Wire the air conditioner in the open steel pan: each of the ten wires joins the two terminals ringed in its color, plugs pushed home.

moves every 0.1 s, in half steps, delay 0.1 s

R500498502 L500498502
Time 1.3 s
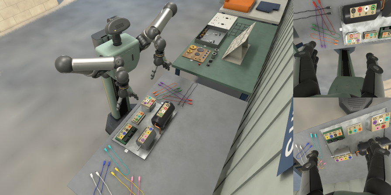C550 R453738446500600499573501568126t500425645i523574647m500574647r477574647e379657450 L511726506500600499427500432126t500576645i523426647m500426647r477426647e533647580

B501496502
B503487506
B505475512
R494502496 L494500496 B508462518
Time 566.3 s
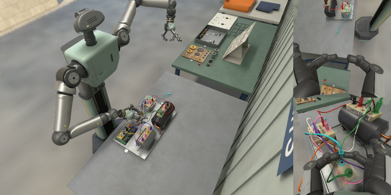C550 R472792464578550537544498410006t500486629i523578645m500510631r477578645e361739386 L537721598490582444417524550021t500520629i523397629m500482631r477397629e470646622

R488512497
R492516496
R496514498
R498510500
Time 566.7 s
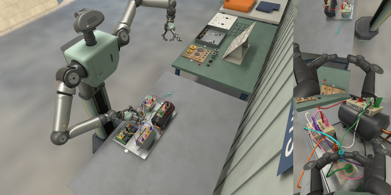C550 R470795464578550537544498410006t500486629i523578645m500510631r477578645e359739387 L537721598490582444417524550021t500520629i523397629m500482631r477397629e470646622

R498510500
R496512500
R496514500
R496516498t500514492i500499501m500478485e508502500
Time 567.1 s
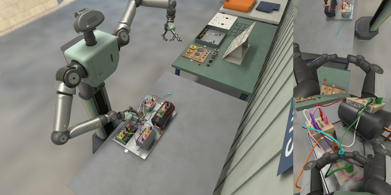C550 R471797464579549537544498410006t500486628i523578645m500510631r477578645e360739387 L537721598490582444417524550021t500520629i523397629m500482631r477397629e470646622

R496514498t500516491m500475482
Rt500518489m500473479
Rt500519487m500470475r500500501
Rt500521485m500468472
Rt500522484m500467470
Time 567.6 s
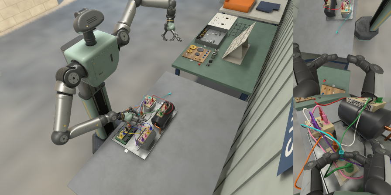C550 R470798464579549537544498410006t500486628i523578645m500510631r477579645e360739387 L536721598490582444417524550021t500520629i523397629m500482631r477397629e471646621

Rt500521485m500468472r500499500
R498502500t500519487m500470476
R498494498t500517488m500472478
R498486500t500517489m500473480
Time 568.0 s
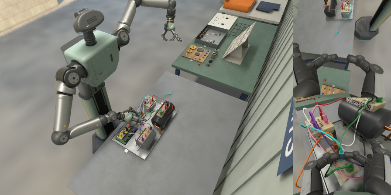C550 R470798464578550537544498410006t500486629i523577645m500510631r477578645e360739387 L536721598490582444417524550021t500520629i523397629m500482631r477397629e471646621

R498476500500500500500t500515490m500475482r500499500
R498468500t500512493i500499500m500480487
R498470498t500509495i500498501m500485491r500497501
R502474502t500507496m500487493r500499501
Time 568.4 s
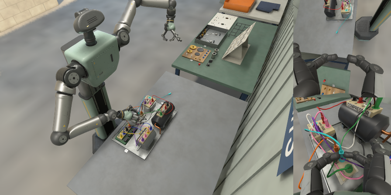C550 R470793464578550537544498410006t500486629i523577646m500510631r477576645e360738385 L536721598490582444417524550021t500520629i523397629m500482631r477397629e470646622

R506480504i500500499
R510490505t500509495i500501499m500485491r500501500
R512498505t500510494m500483489r500501499
R508502506t500511494m500481488
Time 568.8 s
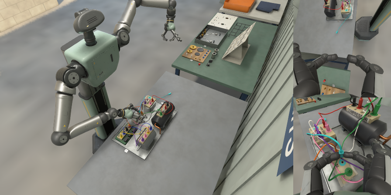C550 R473790465578550537544498410006t500486629i523576645m500510631r477576646e362738386 L537721598490582444417524550021t500520629i523397629m500482631r477397629e470646622

Rm500483489
Rt500507496m500488493
hold
R496496498t500508496i500501500m500486492r500501500
R492488498t500511493m500482488
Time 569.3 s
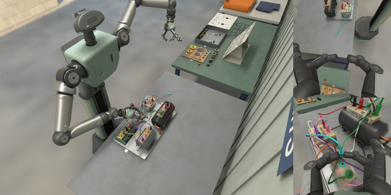C550 R473791465578550537544498410006t500486629i523577645m500510631r477577645e362739386 L536721598490582444417524550021t500520629i523397629m500482631r477397629e470646622

R488482499498500500500t500512493m500481487
R488488499
R490496497
R484502495
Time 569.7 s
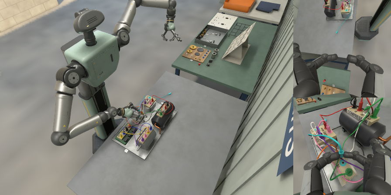C550 R471788465578551536544497410006t500486629i523578645m500510631r477578645e361737385 L537721598490582444417524550021t500520629i523397629m500482631r477397629e470646621

R478504493
R482514495
R492522496
R498524500
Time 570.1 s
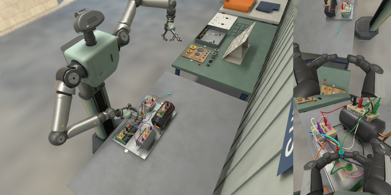C550 R469791464578551537544497410006t500486629i523578645m500510631r477578645e358737385 L536721598490582444417524550021t500520629i523397629m500482631r477397629e470646621

R500522500
R504518500
R506510500
R504506498
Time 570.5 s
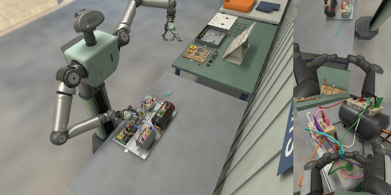C550 R470795464578551537544497410006t500486629i523578645m500510631r477578645e359738386 L537721598490582444417524550021t500520629i523397629m500482631r477397629e470646621

R502504498
R500504500
R498506500e508498498
R496508500e508498498
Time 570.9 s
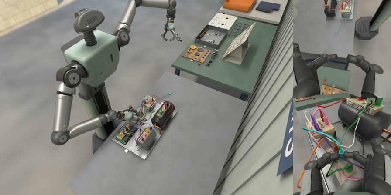C550 R470796464578551537544497410006t500486629i523578645m500510631r477578645e360739387 L537721598490582444417524550021t500520629i523397629m500482631r477397629e470646622

R498510498e504502502
R498514498
R496516498t500514491m500478484
R496514500t500516490m500475481
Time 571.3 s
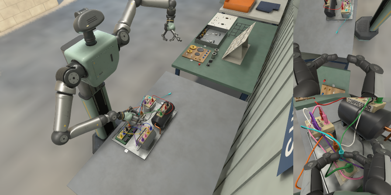C550 R470798464578550537544497410006t500486629i523578645m500510631r477578645e360739387 L536721598490582444417524550021t500520629i523397629m500482631r477397629e470646622

Rt500518488m500472478
Rt500520486m500469474
Rt500522484m500467471
Rt500521484
R496502498t500519486m500470475
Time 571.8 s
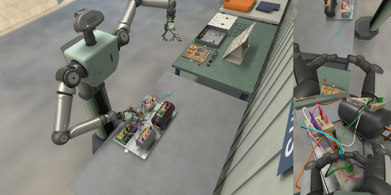C550 R470798464578550537544497410006t500486629i523578645m500510631r477578645e360739387 L536721598490582444417524550021t500520629i523397629m500482631r477397629e471646622

R496494498t500518488m500472478
R498484500t500517489m500473480
R498474500500500500500t500515490i500499500m500475482r500499500
R500462498m500476482
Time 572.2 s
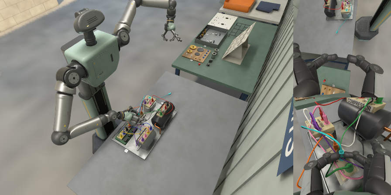C550 R471796464578551537544497410006t500486629i523578645m500510631r477578645e360739387 L537721598490582444417524550021t500520629i523397629m500482631r477397629e470646622

R502454498t500512493i500498501m500480487r500498501
R504446500t500508495i500497501m500485491r500497501
R502448500t500507496i500499501m500487493r500499501
R500452500
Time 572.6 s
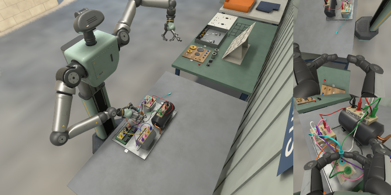C550 R471786464578551536544497410006t500486629i523575646m500510631r477575646e360736384 L537721598490582444417524550021t500520629i523397629m500482631r477397629e470646622

R496464500i500502499r500502500
R488478501
R484492501
R486498501
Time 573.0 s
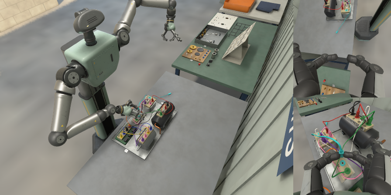C550 R470780464578551536544497410006t500486629i523577645m500510632r477577646e359734383 L537721598490582444417524550021t500520629i523397629m500482631r477397629e470646622

hold
Rr500501499
hold
R498502500t500508495i500501500m500486491
R496516500t500511493m500481488
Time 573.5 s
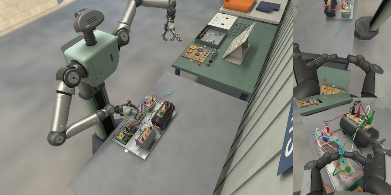C550 R469780464578551536544497410006t500486629i523577645m500510632r477578645e359734383 L537721598490582444417524550021t500520629i523397629m500482631r477397629e470646622

R496528498t500512493m500481487e506504502
R496522498e506502500
R498510498498500500500e504504502
R496520500
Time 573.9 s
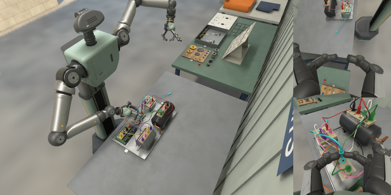C550 R469784464578551536544497410006t500486629i523578645m500510631r477578645e359735383 L537721598490582444417524550021t500520629i523397629m500482631r477397629e470646622

R498536500
R498540500
R500536500
R502528498
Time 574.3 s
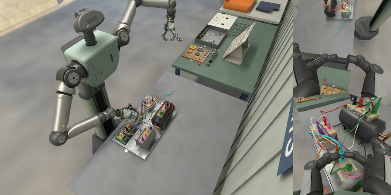C550 R469792464578552536544496410006t500486629i523578645m500510631r477578645e359737385 L537721598490582444417524550021t500520629i523397629m500482631r477397629e470646622

R504520498
R504510500
R502506500
R498504500
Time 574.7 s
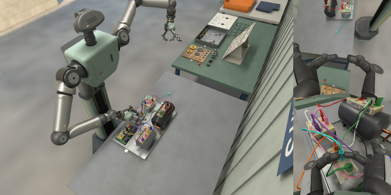C550 R470796464578552536544496410006t500486629i523578645m500510631r477578645e360739386 L537721598490582444417524550021t500520629i523397629m500482631r477397629e470646622

R498506500
R498508500
R498510498
R496514498t500513492m500479486r500499500
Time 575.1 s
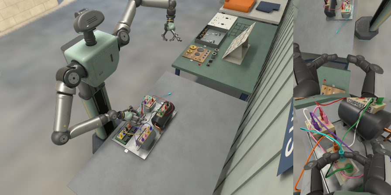C550 R471797464578551536544496410006t500486629i523578645m500510631r477578645e360739387 L536721598490582444417524550021t500520629i523397629m500482631r477397629e470646622

R496518498t500515490m500476482
R498516498t500517488m500473479
Rt500519487m500470476
Rt500521485m500468472
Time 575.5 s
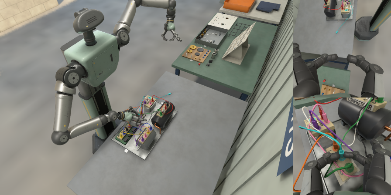C550 R470798464578551536544496410006t500486629i523578645m500510631r477577645e360740387 L536721598490582444417524550021t500520629i523397629m500482631r477397629e471646622

Rt500523483m500466469
R496514498
R496516498
R498520498
R498522498
R498520498
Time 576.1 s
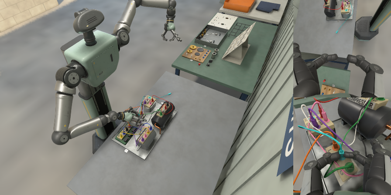C550 R470799464578551536544496410006t500487629i523578645m500510631r477577645e360740388 L536721598490582444417524550021t500520629i523397629m500482631r477397629e471646622

hold
hold
hold
R498512498
R498504498t500522483
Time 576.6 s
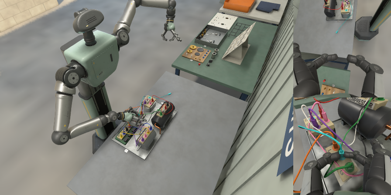C550 R470799464578551536544496410006t500487629i523578645m500510631r477577645e360740388 L536721598490582444417525550021t500520629i523397629m500482631r477397629e471646621

R498502498t500516488i500506497m500473478r500507497
Rt500504496i500514492m500491492r500514493
Rt500495500i500519489m500505499r500518489
Rt500494500i500517489m500508499r500515490
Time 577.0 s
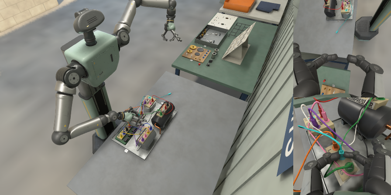C550 R470799464578552536544497410006t500486629i523583643m500510631r477583642e360740388 L537721598490582444417524550021t500520629i523397629m500482631r477397629e471646621

Rt500494501i500513490m500509501r500516488
Rm500506501r500510492
Rt500499500m500502500r500505496
R496496500t500499500 L496502496
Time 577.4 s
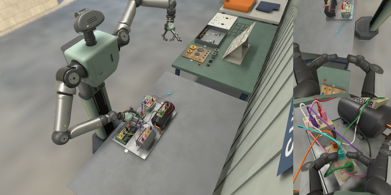C550 R470800464578552536544496410020t500481629i523601631m500518631r477603629e360740388 L537721598490582444417524550021t500520629i523397629m500482631r477397629e470646622

R494480500r500501499 L497516482498500492500e479510513
R492464496 L496534464493502484500e459524524
R477454489 L493548446489502477500e444536531
R463452482 L492560432488502471500e438552534
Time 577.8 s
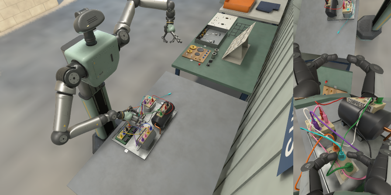C550 R470796463578552536544496410021t500480629i523601631m500518630r477601630e359738387 L537725594494581442419530550021t500520629i523397629m500482631r477397629e466648624

R451448479 L493570420494500464500
R442446475 L495578410500496464500
R438442469 L496582402514492473500
R440440463 L497584404527490486500
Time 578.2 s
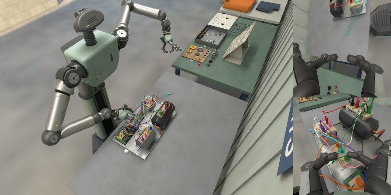C550 R460785459578552536544496410021t500480629i523601631m500518630r477601631e351728381 L537740577512578438428550549021t500520629i523397629m500482631r477397629e453660631

R451442447 L497586404528496502500
R460446424 L496590402527504510500
R470452404 L497588406523514509500
R476456389 L495586408522522503500
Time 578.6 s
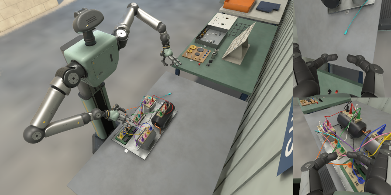C550 R449772447578552536544496410021t500480629i523601631m500518630r477601631e339707375 L537759557515588454428541556021t500520629i523397629m500482631r477397629e468667629

R479458383 L495582416529522490500
R479458379 L494580426539520480500
R477458377 L492578438547516475500
R479460381500498498500 L495574448551514473500
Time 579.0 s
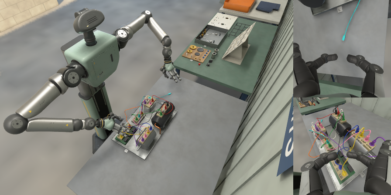C550 R445762419578552536544497410021t500480629i523601631m500518630r477601631e329677376 L536780537515596477440527575021t500520629i523397629m500482631r477397629e499684613

R481462383e475452521 L498574460551512473500e599588376
R484464389 L500570470547508475500e585578369
R482466397 L501560478535506480500e558564391
R483472417 L497546486519504489500e530540426
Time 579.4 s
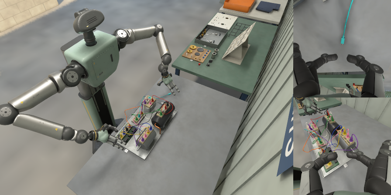C550 R442755397578551536544497410021t500480629i523601631m500518630r477601631e325670379 L537794530529595506449511585021t500520629i523397629m500482631r477397629e514698594

R488476437 L498526496510502493500e516518459
R491482456
R495490476 L498500504
R498496494 L498500504
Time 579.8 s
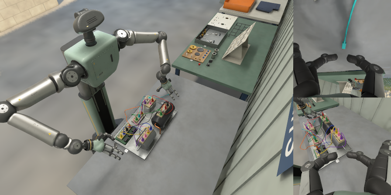C550 R439750381578551536544497410021t500480629i523601631m500518630r477601631e324667381 L537800527535593514451505587021t500520629i523397629m500482631r477397629e518703584

hold
hold
hold
hold
L500500504
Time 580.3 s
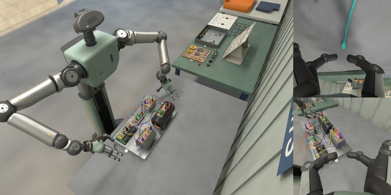C550 R439750380578551536544497410021t500480629i523601631m500518630r477601631e324667381 L537800528535593514451505587021t500520629i523397629m500482631r477397629e518703584

R500500504 L502500504
L502500504
hold
R498498502
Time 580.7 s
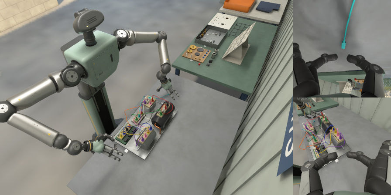C550 R439750381578551536544497410021t500480629i523601631m500518630r477601631e324667381 L537801528535593514451505587021t500520629i523397629m500482631r477397629e518703584

hold
L498502502
L498512502
L500522502500502500500
L500528500
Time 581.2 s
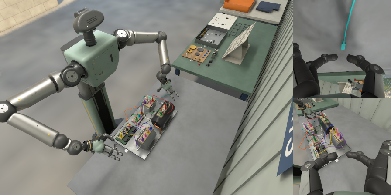C550 R439750381578551536544497410021t500480629i523601631m500518630r477601631e324667381 L537803528535593514451505587021t500520629i523397629m500482631r477397629e518704584

L498530500500502500500
L498532502
L498528502
L498524502
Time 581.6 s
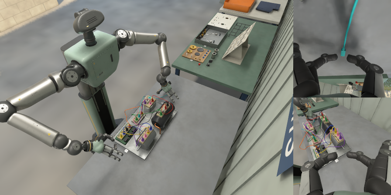C550 R439750381578551536544497410021t500480629i523601631m500518630r477601631e324667381 L537809528535593514452505588021t500520629i523397629m500482631r477397629e517706583

L498516502
L498510502
L498506502
hold
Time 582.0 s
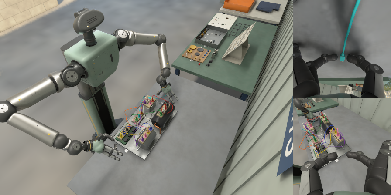C550 R439750381578551536544497410021t500480629i523601631m500518630r477601631e324667381 L537813528535593514452505588021t500520629i523397629m500482631r477397629e517708583

Li500501501
hold
Lt500498501m500503500
Lt500496501m500505500
Lt500496500m500505500
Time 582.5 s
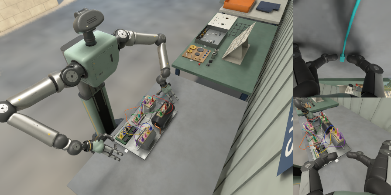C550 R439750381578551536544497410021t500480629i523601631m500518630r477601631e324667381 L537813528535593514452505588017t500519629i523397628m500484631r477397629e517708583

Lt500496500m500505500
Lt500497500m500505500
Lt500497500m500505500
Lt500501500m500501499
Lt500500499i500502502m500503498r500501501
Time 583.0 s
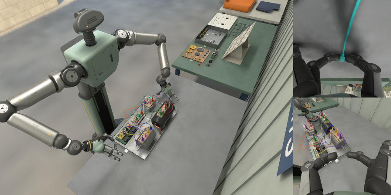C550 R439750381578551536544497410021t500480629i523601631m500518630r477601631e324667381 L537813528535593514452505588009t500515629i523397629m500489631r477397629e517708583

Lt500499499i500506505m500505497r500504504
Lt500498499r500507506
Lt500497499i500506505m500505498r500507506
Li500506505r500507505
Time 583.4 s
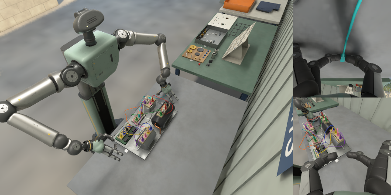C550 R439750381578551536544497410021t500480629i523601631m500518630r477601631e324667381 L537813528535593513452506587009t500516628i523398630m500490630r477402633e517708583

Lt500496499i500506505r500505504
hold
Li500506505m500505498r500504503
L498492504t500494497m500509495r500501500
L498474504t500490494m500516490
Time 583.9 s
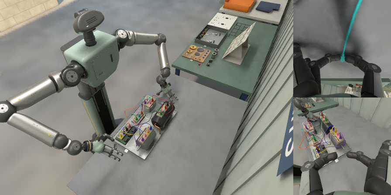C550 R439750381578551536544497410021t500480629i523601631m500518630r477601631e324667381 L537813528535593513452506587008t500515629i523399630m500490631r477408638e517708583

L500448502498500504500t500487492i500506505m500521486r500499499
L498420498490498509500t500490495i500506505m500516490r500499499
L496400496481494517500t500490494i500507505m500517489r500499499
L490388497468490528500t500489493i500507505m500518487
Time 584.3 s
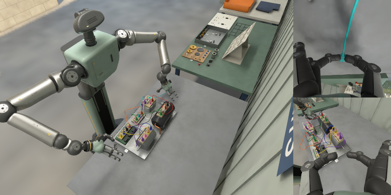C550 R439750381578551536544497410021t500480629i523601631m500518630r477601631e324667381 L537802528532594510451507587006t500514628i523405636m500490630r477413641e516703587

L486384495460488536500t500488492i500504503m500520486
L484394493458488538500i500504502
L481416489462490536500i500501501
L477434483466490532500
